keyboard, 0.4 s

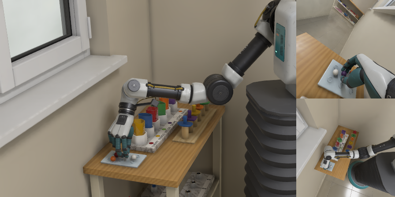R -115 774 1565, 0 100 0, -38 0 -92, 13, tips 14 33 125, 24 59 126, 7 61 125, -10 40 61, -21 39 56. Base. Camera 809, -2 34 94, 100 5 0

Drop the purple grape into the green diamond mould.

> d23 r73 w26 x13 ring 0 1 -1 little 0 1 -2
